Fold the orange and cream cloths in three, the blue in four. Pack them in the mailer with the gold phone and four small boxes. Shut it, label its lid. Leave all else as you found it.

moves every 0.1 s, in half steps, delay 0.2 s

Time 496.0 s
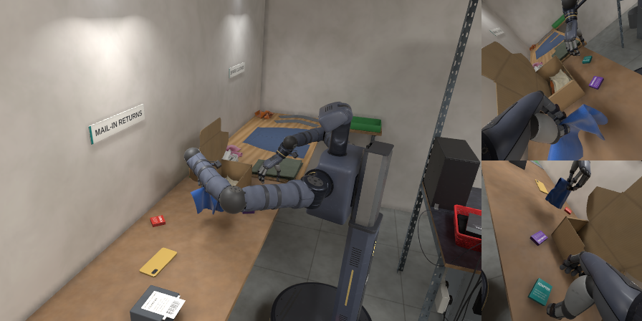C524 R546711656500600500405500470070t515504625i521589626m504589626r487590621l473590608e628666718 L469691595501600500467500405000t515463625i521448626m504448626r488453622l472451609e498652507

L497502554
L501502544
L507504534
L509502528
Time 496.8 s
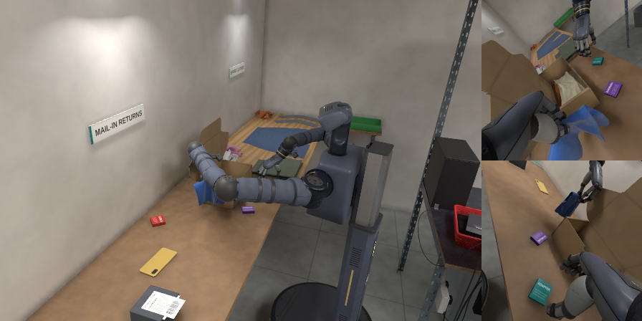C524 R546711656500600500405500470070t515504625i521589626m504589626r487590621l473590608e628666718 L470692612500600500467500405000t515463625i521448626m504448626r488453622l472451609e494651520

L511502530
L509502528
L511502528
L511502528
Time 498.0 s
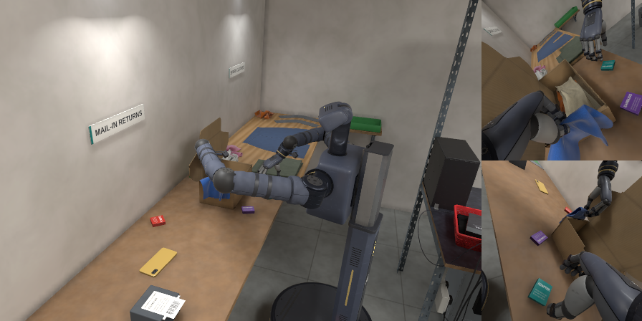C524 R546711656500600500405500470070t515504625i521589626m504589626r487590621l473590608e628666718 L476695630501600501467502405000t515463625i521448626m504448626r488453622l472451609e491650533

L508510524502500498500
L508510522
L508510522502500500500
L508512520
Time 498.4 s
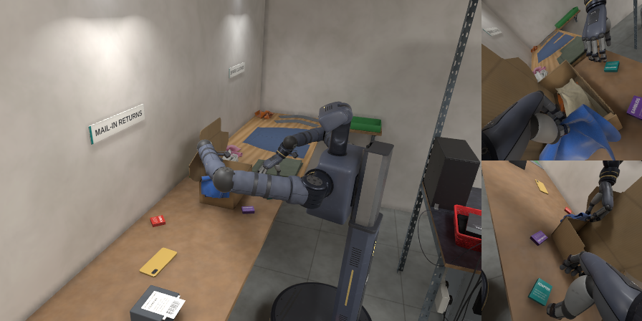C524 R546711656500600500405500470070t515504625i521589626m504589626r487590621l473590608e628666718 L478697635501600502467503405000t515463625i521448626m504448626r488453622l472451609e491651537

L506514516502500500500
L504516514502500500500
L504516514502500500500
L506516514502500500500
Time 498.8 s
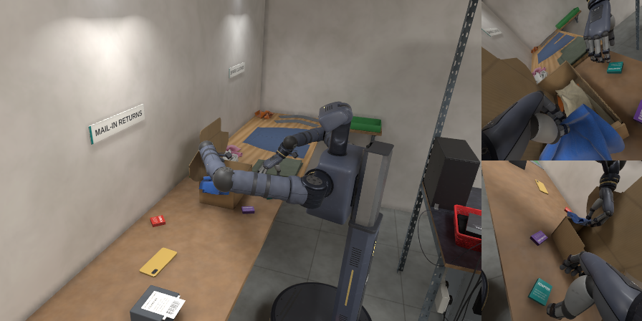C524 R546711656500600500405500470070t515504625i521589626m504589626r487590621l473590608e628666718 L479700640502600504467504406000t515463625i521447626m504448626r488453622l472451609e491653541

L506516514e500502510
L506516514502500498500e500500512
L504514514e500506510
L504516514502500500500
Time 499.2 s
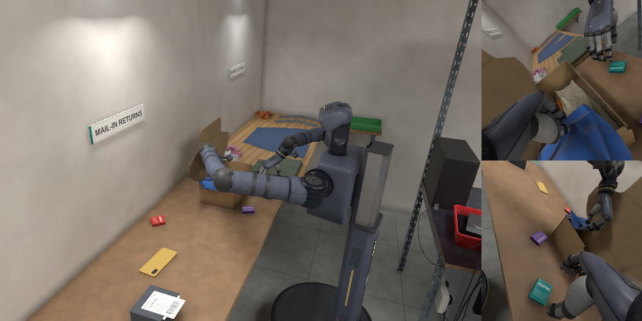C524 R546711656500600500405500470070t515504625i521589626m504589626r487590621l473590608e628666718 L481704643502600505467505406000t515463625i521447626m504448626r488453622l472451609e491654543

L504516514
L504516514502500500500
L506516514
L506514514502500500500
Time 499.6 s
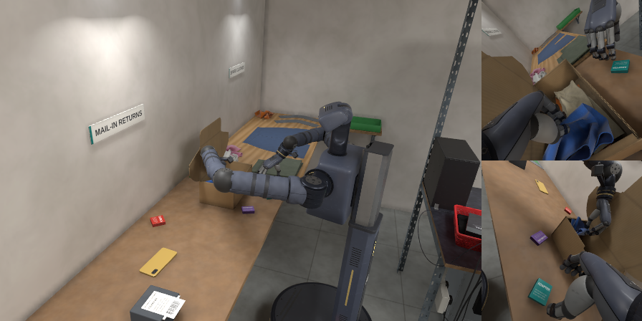C524 R546711656500600500405500470070t515504625i521589626m504589626r487590621l473590608e628666718 L481707646502600506467507406000t515463625i521448626m504448626r488453622l472451609e491657546

L504514512
L504512510502500500500
L504512510
L504514512502500498500
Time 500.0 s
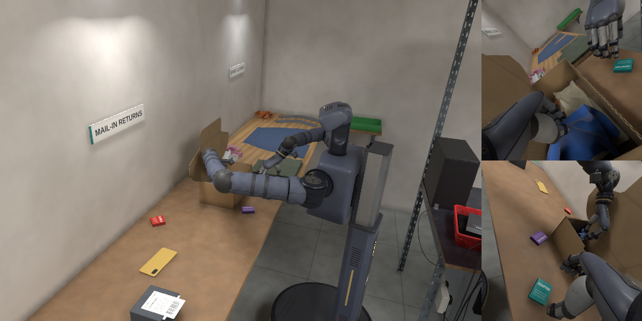C524 R546711656500600500405500470070t515504625i521589626m504589626r487590621l473590608e628666718 L483711649502600507467508406000t515463625i521448626m504448626r488453622l472451609e491659548

L504514512
L504512512502500500500
L504512512
L504514512
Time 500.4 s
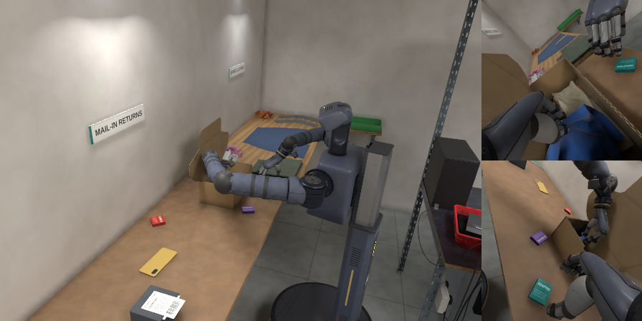C524 R546711656500600500405500470070t515504625i521589626m504589626r487590621l473590608e628666718 L483714652503600508467509406000t515463625i521448626m504448626r488453622l472451609e491661550

L504514512502500500500
L504512512
L504512510502500500500
L504510510
